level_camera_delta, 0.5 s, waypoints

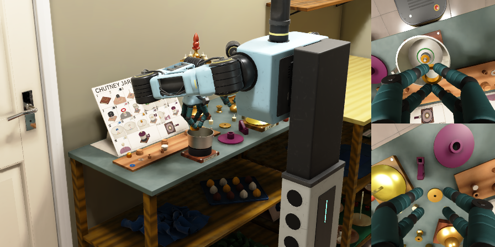R 189 758 2196, 0 100 0, -91 0 -41, 30, tips 18 -23 131, 19 23 131, -19 23 131, -19 -23 131. L 26 756 1946, -1 100 0, -86 -1 -51, 5, tips 20 8 131, 19 -14 131, -19 -8 131, -19 4 131. Base. Camera 887, 0 36 93, 100 1 0

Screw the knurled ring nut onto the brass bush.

R500500500500500500499i500500500m500500500r500501500 L519525497500491499495t499491496i500513495m500512495r500488494
